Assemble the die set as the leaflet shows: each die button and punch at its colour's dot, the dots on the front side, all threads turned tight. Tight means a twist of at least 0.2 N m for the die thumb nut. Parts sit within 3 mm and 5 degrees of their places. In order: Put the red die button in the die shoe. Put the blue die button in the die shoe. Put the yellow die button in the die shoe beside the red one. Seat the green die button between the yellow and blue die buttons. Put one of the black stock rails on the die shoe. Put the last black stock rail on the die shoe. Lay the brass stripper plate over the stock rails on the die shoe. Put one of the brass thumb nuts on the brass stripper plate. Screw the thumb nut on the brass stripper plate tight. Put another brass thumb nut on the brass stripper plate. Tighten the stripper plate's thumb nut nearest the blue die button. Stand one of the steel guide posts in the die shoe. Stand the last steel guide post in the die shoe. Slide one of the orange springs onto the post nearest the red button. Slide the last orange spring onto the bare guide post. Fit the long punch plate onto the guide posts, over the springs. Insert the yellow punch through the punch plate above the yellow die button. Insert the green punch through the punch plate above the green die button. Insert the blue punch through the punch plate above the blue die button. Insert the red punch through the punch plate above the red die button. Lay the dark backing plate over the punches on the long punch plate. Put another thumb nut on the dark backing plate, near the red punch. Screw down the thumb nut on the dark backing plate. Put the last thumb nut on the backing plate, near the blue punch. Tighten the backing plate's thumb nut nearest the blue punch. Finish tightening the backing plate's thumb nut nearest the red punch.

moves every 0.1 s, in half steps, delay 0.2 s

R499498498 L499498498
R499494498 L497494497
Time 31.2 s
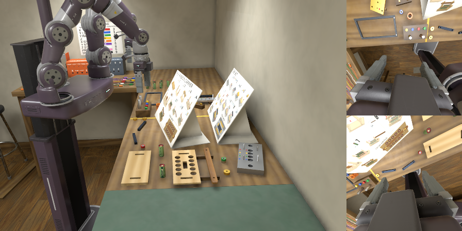C522 R462590551500600499476499403094e413490527 L436577657500600500476500403094e406480609

R499484498e500484500 L497484497e500484500
R497470497e500468500 L497468497e501468502
R497456497e500458500 L499454498e500458500
R499446498e496456498 L499446498e496458495
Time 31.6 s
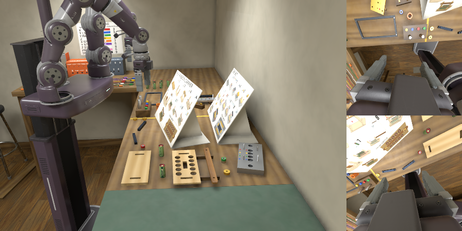C522 R462587551500600499476499403094e413487527 L436573657500600500476500403094e406477609

R499448498e496456498 L499448498e496458495
R499454498e499458498 L499454498e499458498
R499460498e500460500 L499458498e501458502
R499460498e500460500 L499460498e501458502
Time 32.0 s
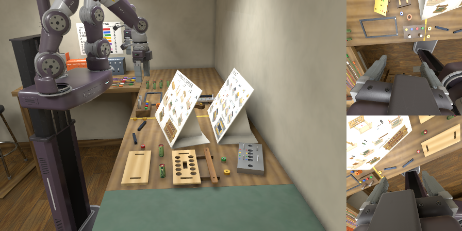C522 R462576551500600499476499403094e412477527 L436563657500600500476500403094e405468608

R497458497e500458500 L497458497e500460500
R497460497e501458502 L497460497e500460500
R499460496e503460500 L497460497e500458500
R497460497e500460500 L499458498e500458500
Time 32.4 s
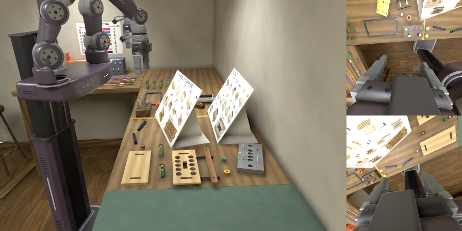C522 R462567551500600499476499403094e412469527 L436554657500600500476500403094e405459609

R499464498e501460502 L499462498e501460502
R499476498e505468503 L497474497e505464506
hold
hold
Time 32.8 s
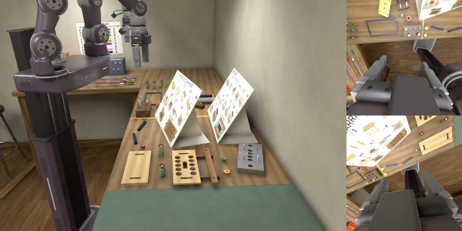C522 R462560551500600499476499403094e413461527 L436547657500600500476500403094e406451609

hold
hold
hold
R497518490500486500494
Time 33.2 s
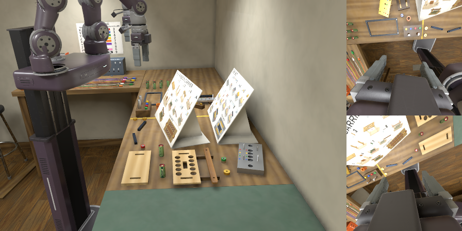C522 R462560551500600499476499403094e413460527 L436547657500600500476500403094e406450609

R498544481500470500476 L499498498
R496576470500452500500
R494600461502436499480
R492614452502424499500
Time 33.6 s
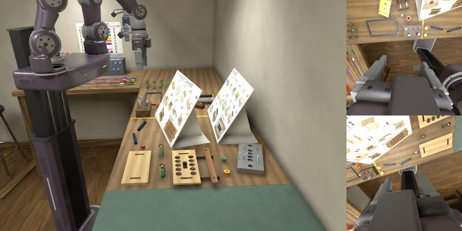C522 R462569548500600499497499400070e417463528 L436547657500600500476500403094e406450610

R492618450499420498492
R491622451499420498500
R492624452500420497500
R492620452500420497500
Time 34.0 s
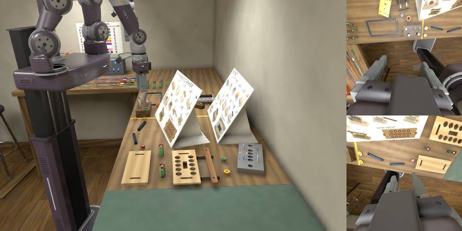C522 R461595538499600500552500414042e431476528 L436547657500600500476500403094e406450609

R492620452500422497500
R492622455500426497500
R493618459500434497500
R496602473500456497500
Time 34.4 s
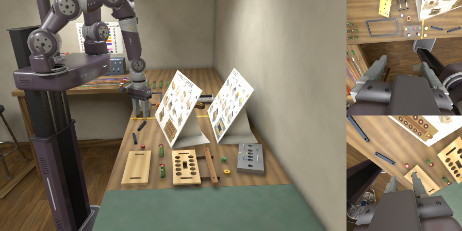C522 R459622529499600500590501456042e445496526 L436547657500600500476500403094e406450610

R496586485502478499500e518584493 Le501500502
R498562494e502562496 Le500500503
R500540497502498499500e496542498 Le501500502
R500524500e499526498
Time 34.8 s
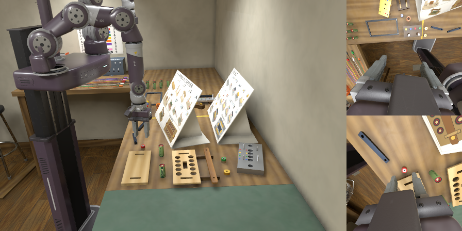C522 R459641525500600500597500476042e450514524 L436547657500600500476500403094e406450610

R500512500e500514500
R499506498e497506500
Re496502498
R499498498
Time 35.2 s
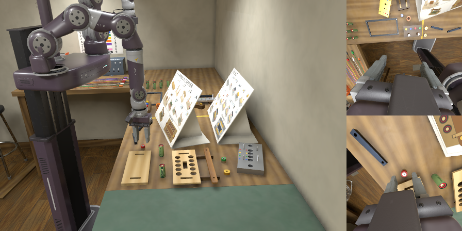C522 R459645525500600500597500476042e450518524 L436547657500600500476500403094e406451609

hold
R497500500500500500500
R499502498500500500494
R499514498
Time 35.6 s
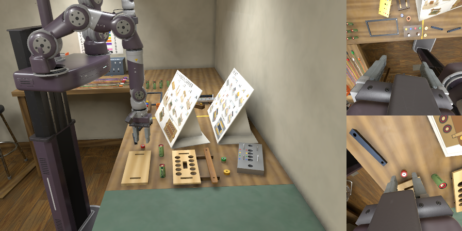C522 R459645525500600500597500476042e450518524 L436547657500600500476500403094e406451609

R497528500
R497530500
R499522498
R499512498e506512501
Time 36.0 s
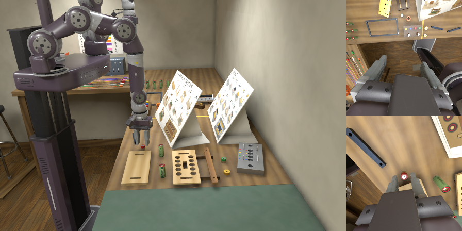C522 R459649526500600500597500476036e450521524 L436547657500600500476500403094e406451609

R499504498502500499473e506504501
Re504500502
hold
hold
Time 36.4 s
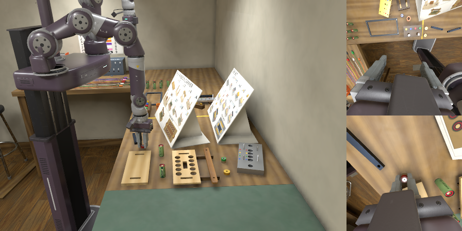C522 R459651526500600500597500476019e451525524 L436547657500600500476500403094e406450609

R497496500
R497478500
R499456498500500500500
R497428497
R495410494e475416492
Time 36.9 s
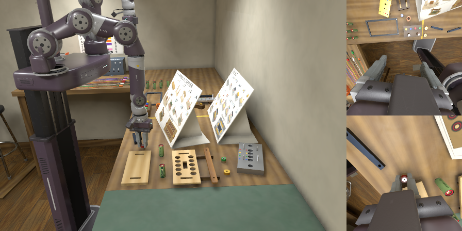C522 R459648526500600500597500476019e451520524 L436547657500600500476500403094e406450609

R493414482e469420481
R486432465e473438468
R481458436
R475480409
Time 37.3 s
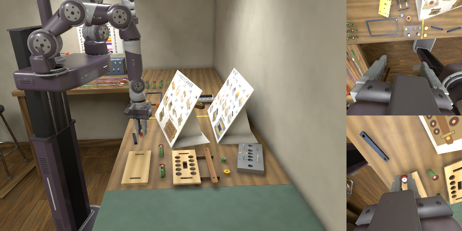C522 R458631523501600500597499476019e446504520 L436547657500600500476500403094e406451609

R471494386e484494405 Le500502500
R468500376e468502395 Le498502501
R467500372e458504392
R470500372e450504396 Le497502497
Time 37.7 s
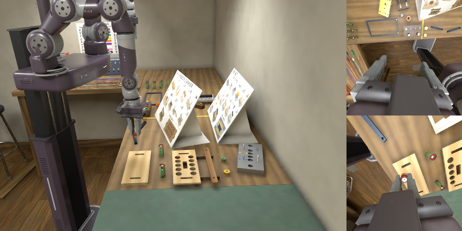C522 R453628504500600500597500476019e444501501 L436547657500600500476500403094e406451609

R470500372e444506401 Le499498498
R471498371e443504402
R468498370e443508409 Le500498500
R466500370
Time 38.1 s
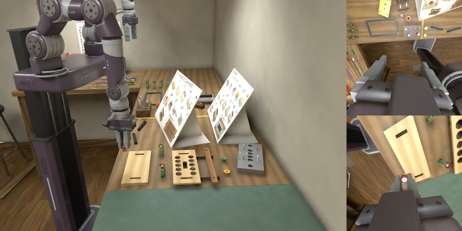C522 R446628477500600500597500476019e434502479 L436547657500600500476500403094e405451609

R463502373
R464502374
R469502390
R474502405
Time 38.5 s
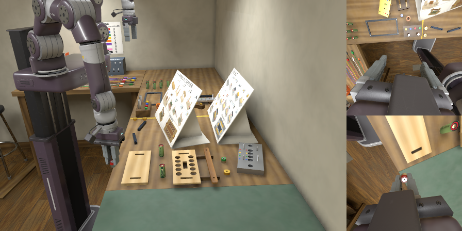C522 R439629450501600502597500476019e423505462 L436547657500600500476500403094e406451609

R481500430
R487498453
R492498478
R496498493
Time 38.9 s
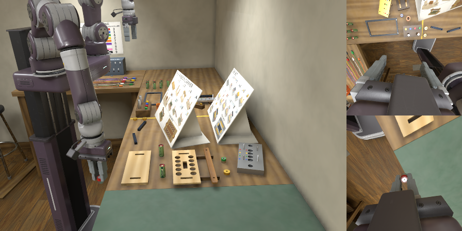C522 R434629432500600501597500476019e418508454 L436547657500600500476500403094e406451609

hold
hold
hold
hold
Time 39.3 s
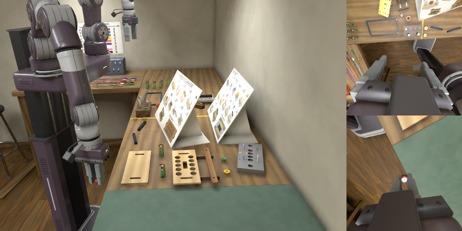C522 R434629430500600500597500476019e417508454 L436547657500600500476500403094e406451609

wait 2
R498496501 B501501503
B506502512
B513505524
B519507536
B524510547
B529512558
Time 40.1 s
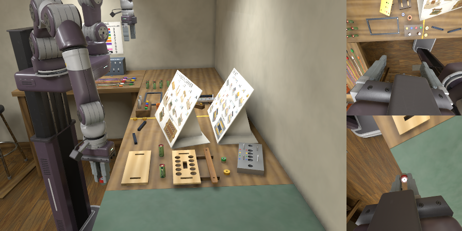C522 R443629434501600501598500481019e429508458 L433546660500600500481501402094e407451612

B533515566
B536516573
B538517576
B539517578
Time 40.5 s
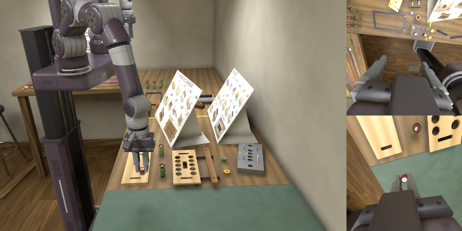C522 R479629450500600501600500499019e462508473 L429547672500600500499500400094e411451620

B539517577
B537516574
B534515568
B531514562
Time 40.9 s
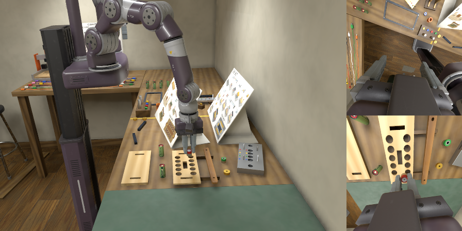C522 R519629481500600500598500522019e497508498 L420547685500600500522500402094e414451630

B526512552
B521509541
B515506530
B508503516
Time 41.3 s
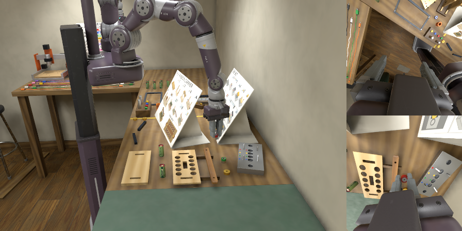C522 R541629507499600500593500537019e514508517 L412547694500600500537500407094e415451637

hold
hold
hold
hold
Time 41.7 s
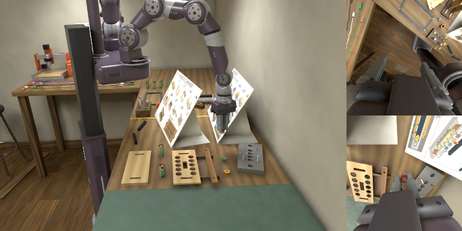C522 R548629518500600500591500542019e521508526 L408547696500600500542500409094e415451640

hold
hold
hold
hold
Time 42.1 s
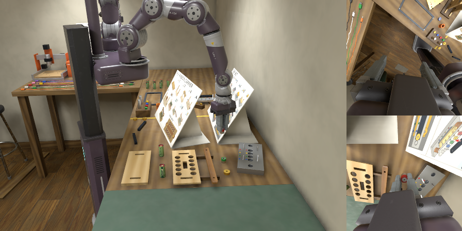C522 R548629517500600500591500542019e521508526 L408547696500600500542500409094e415451640

hold
R513488494500510500500 L514512499
R531478487500522500500 L534528498500498500489
R557476479500538500500 L560546497500496500500
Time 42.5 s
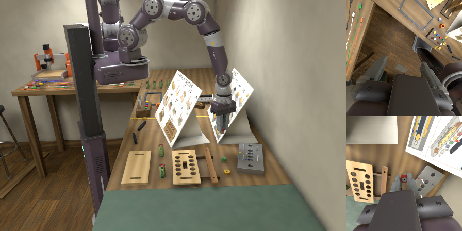C522 R548629517500600500591500541019e521508526 L409547696500600500542500409094e415451640

R580484471500554500500 L580560496500496500490
R591498466500560500500 L591570495500496500500
R590512467499560498500 L597574495500496497490
R572526471499548498500 L599576494500494497500
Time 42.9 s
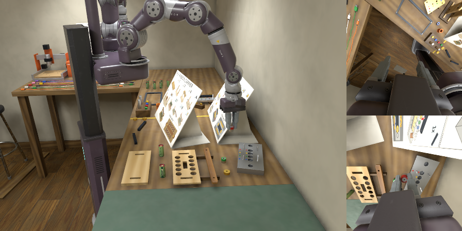C522 R562625512499600500599501510019e525513524 L423558695499600500544500410073e418453649

R552540478500534497500 L599576494500494497489
R530552489500520497500 L599576494500494497500
R512556495499510496500 L596576494502496496490
R502546499 L597576495502496496500
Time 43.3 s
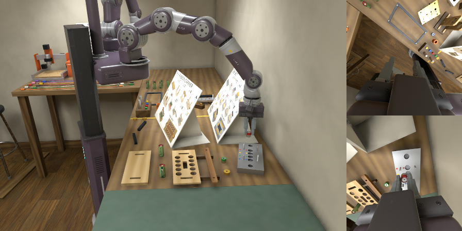C522 R576632506499600501598501478019e529529522 L444574694498600500548500412052e431460663

R497530500 L597576495502494496500
R497518500500500500500 L597576495500494497500
R497510500 L599576494500494497500
L599576494
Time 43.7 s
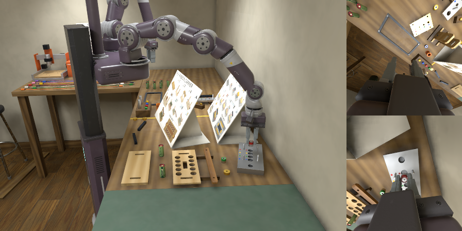C522 R577640506500600500597500476019e529535522 L462589694498600500551501414042e445469670

R497500500 L599576494501496494500
L599578494499494496500
L597576495500494497500
L598576497500496497500
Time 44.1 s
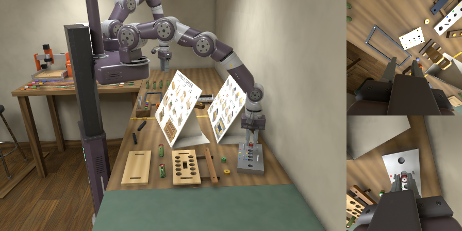C522 R577642506500600500597500475019e529538522 L487607692499600500554500416042e467490673

L597578495500496497500
L587580496502496496500
L576582497502496496500
L550576498
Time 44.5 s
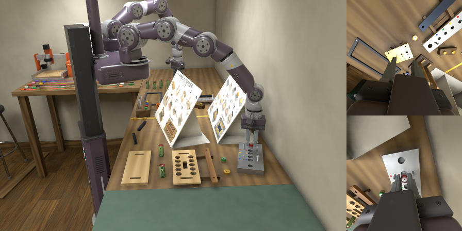C522 R577642506500600500597500475019e529537522 L508624691498600499557500418042e480510672

L523570499500498497500
L508552501
L501536502
L498522501
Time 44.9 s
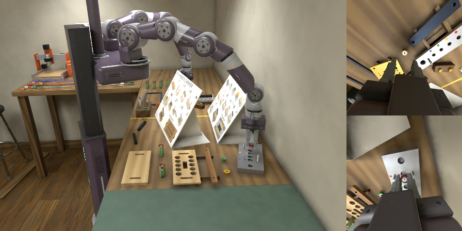C522 R578642506500600500597500476019e529537522 L517640691499600500559500419042e483527671

L498512501
L498506501
hold
hold
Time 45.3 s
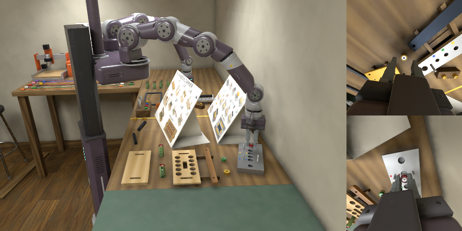C522 R577642506500600500597500475019e529537522 L517644691500600500559500419042e484530671

hold
L497498500
hold
R497496503 L494496499
hold
R496496501
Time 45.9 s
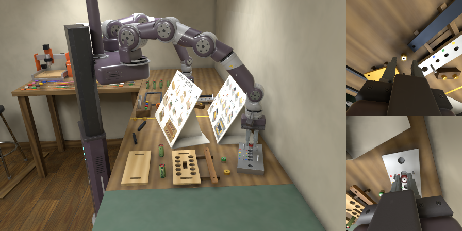C522 R577642506500600500597500475019e529537522 L517644691500600500559500419042e484530671

R496496501
hold
hold
hold
hold
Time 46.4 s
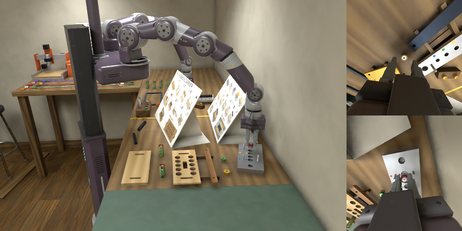C522 R577642506500600500597500476019e529537522 L517644691500600500559500419042e483530671

hold
R497498500
R497504500
R496508498
R496508498
R497506500
R500508503
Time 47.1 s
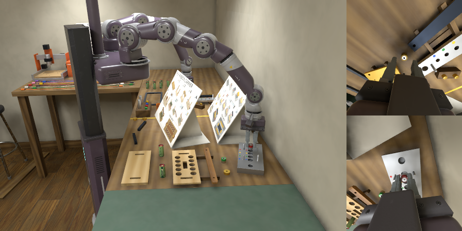C522 R577644506500600500597500476019e528539522 L517644691500600500559500419042e483530671

R498508504
R497506503
R497506500
R497508500
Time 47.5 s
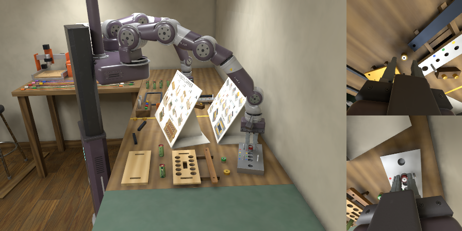C522 R577646506500600500597500476019e528541522 L517644691500600500559500419042e483530671

R496508501
R497504500
hold
hold
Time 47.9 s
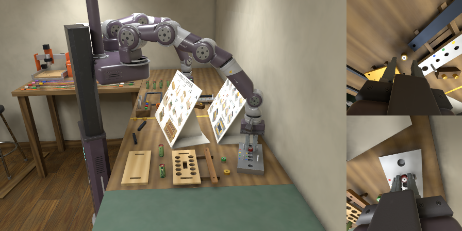C522 R577648506500600500597500475019e528543522 L517644691500600500559500419042e483530671

hold
R497500503500500500510 L501512504500500500494
R497500503500500500506 L505524509
L504524507
L501518504
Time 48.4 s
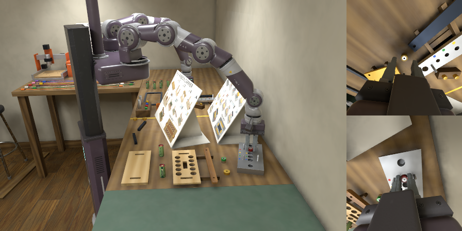C522 R577648506500600500597500475028e528544522 L517646691499600500559500419036e483534671

R497496500 L498510501
L497504500502500499473
L497500500
hold
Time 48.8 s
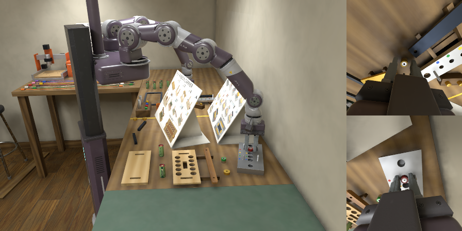C522 R577648506500600500597500476025e528544522 L518650692500600500559500419022e483537671

hold
R497494503
R496476501
R494450502
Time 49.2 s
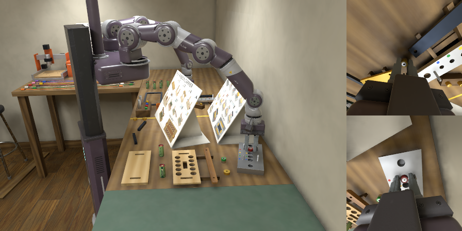C522 R577648506500600500597500475025e528544522 L518650692500600501559501419019e483536671

R487418506
R476396512500502500500 L497500500499500498500
R458386524500504500500
R441388538500506503503 L496496501
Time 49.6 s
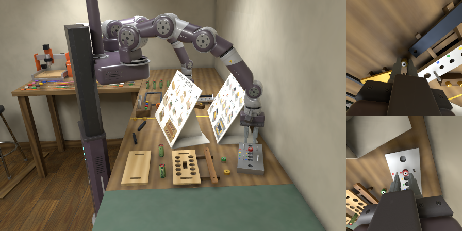C522 R575633507501600500597499475025e528526522 L518650692500600500559500419019e483536671

R431396552500506503500 L496480501
R429404561501506502504 L498456501
R427420575503508503500 L498424501
R429438590503508503503 L494402502
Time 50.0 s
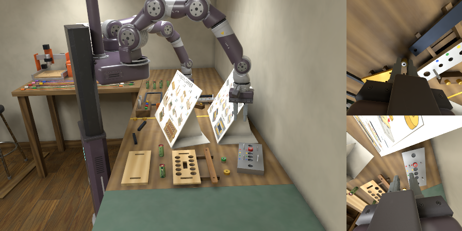C522 R562611517502600499596498471030e520499528 L518646692501600500559500419019e483532671

R435462603501510504500 L480398504
R442484615501510504500 L461408509
R452496625501510502500 L430420516
R459500627501510502505 L406430521
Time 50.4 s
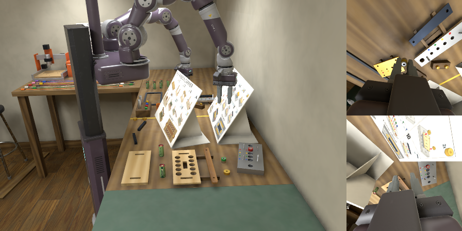C522 R549602538501600499593499464033e512486541 L514626693501600501559500419019e480512672

R465500630501510502500 L393434524
R470500631503510500500 L388436525
R476500631503510500500 L385436524
R477500630504508502504 L386436522
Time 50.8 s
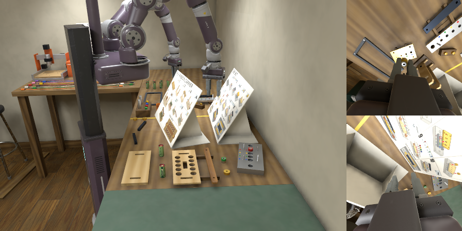C522 R543603562501600498591499458038e509484554 L496613697502600500559499419019e471498675

R479500631504508502500 L388436522
R477502630503510500500 L388438522
R475502630503510500500 L387438523
R473500631503510500500 L387438523
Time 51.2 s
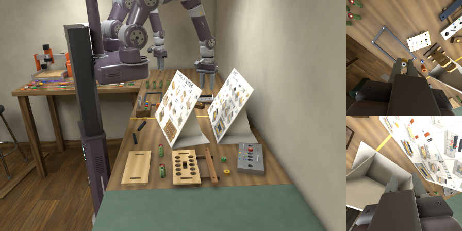C522 R538603593500600499587499451042e505487575 L469599703502600500559499419019e450479678

R466500629503510500500 L388436522
R458502625503510500500 L391438522
R450502622503510500500 L403446520
R440502616503510500500 L419454515
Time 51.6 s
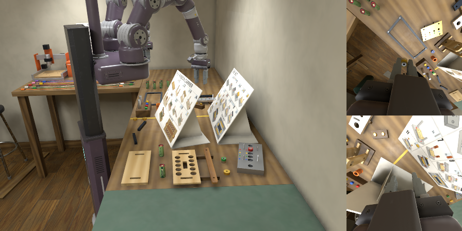C522 R532604620500600498583499444042e500492590 L446586708502600500559499419019e432469675

R427500607503510500500 L441466510
R414500597503510500500 L458476506
R401502584503510500500 L477486503
R391504572504508502500 L492494499
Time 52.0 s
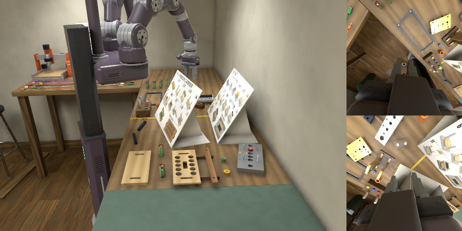C522 R519604641501600498579499439042e493496600 L433579710501600500559500419019e425465672

R382510558504508502500
R379520545501508502500
R388534530501508502500
R403550520501506502500
